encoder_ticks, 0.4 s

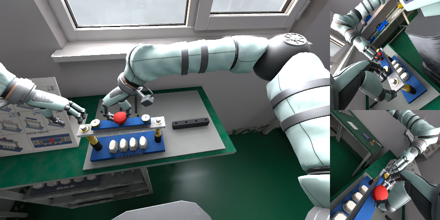R joints 104 39 -80 101 119 -54 7, 425 84 220, 0 1 -100, 4 100 1, 35, tips 10 15 104, 20 62 105, 6 63 105. L joints 75 88 -59 114 145 -73 -27, 424 229 223, 0 0 -100, -8 100 0, 39, tips 13 -14 104, 20 -65 105, 5 -65 106. Torso joints 230. Base. Head -9 41. Camera 150 -12 551, 64 -12 -76, -16 -99 2
3233,2497,1136,3197,3407,1429,2131,35,10,15,104,20,62,105,6,63,105,2897,3051,1373,3351,3702,1218,1740,39,13,-14,104,20,-65,105,5,-65,106,230,0,0,2048,1943,2514

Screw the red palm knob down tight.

3316,2513,1043,3255,3267,1519,2383,20,16,28,103,19,56,104,5,57,104,2898,3049,1372,3349,3702,1217,1741,39,13,-13,104,20,-65,105,5,-65,106,230,0,0,2048,1943,2514
